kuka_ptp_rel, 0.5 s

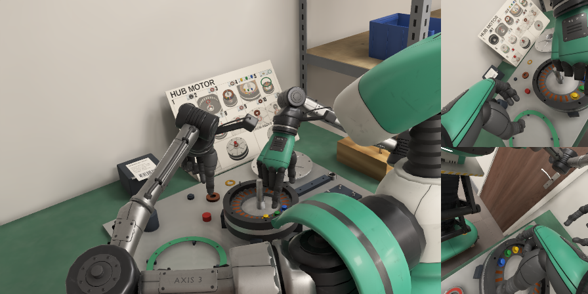R joints 66 26 -45 100 95 -100 -50, 418 -25 141, -1 -1 -100, -44 90 0, 68, tips 15 -10 123, 15 102 125, 7 44 74, -10 41 66, -21 39 60. L joints 92 61 -64 123 77 -80 37, 469 147 215, -1 1 -100, -91 41 1, 36, tips 15 -21 124, 24 -73 125, 6 -72 125, -10 -40 66, -21 -39 60. Torso joints 237. Base. Camera -269 554 742, 76 -46 -46, -56 -83 -9

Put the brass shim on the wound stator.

R: PTP_REL {A1 6.47, A2 -1.49, A3 1.98, A4 -9.25, A5 -4.21, A6 2.68, A7 11.87}
R: GRIP(32.3)
R: SET_thumb({thumb_x 1.1, thumb_y 16.7, thumb_z -18.2})
R: SET_index({index_x 0.1, index_y -19.6, index_z -17.1})
L: PTP_REL {A1 0.01, A2 -0.10, A3 -0.03, A4 -0.08, A5 -0.04, A6 -0.03, A7 0.00}
